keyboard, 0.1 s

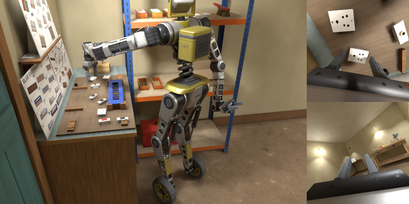R 531 723 1310, 43 -49 -76, -78 22 -59, 40. L -432 619 1552, 0 100 0, -38 0 -92, 72. Base. Camera 1504, 0 47 88, 100 1 0

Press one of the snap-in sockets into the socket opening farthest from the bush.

L> f1
